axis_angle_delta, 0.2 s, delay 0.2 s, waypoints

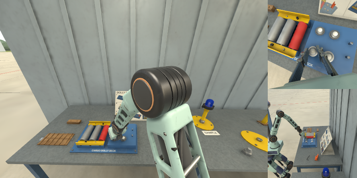R 475 279 67, 42 26 -87, 53 -85 0, 33. Base. Camera 13 135 663, 91 0 -41, 0 -100 0

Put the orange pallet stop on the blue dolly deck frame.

position: 0.0 0.0 1.0; rotation: 0.01 1.00 -0.03 0.7; gripper: 8.4
base: 0.0 0.0 0.0
